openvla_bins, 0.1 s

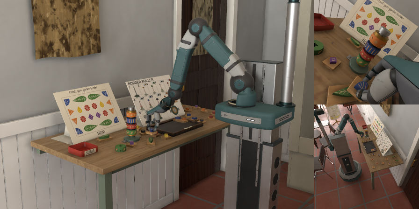R -27 130 2091, -10 99 11, -80 -14 58, 10, tips 15 28 124, 15 63 126, 6 44 69. Base. Camera 674, 0 -97 -23

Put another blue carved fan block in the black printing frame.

128 128 128 128 128 128 0 128 128 128 128 128 128 128 128 128 108 128 128
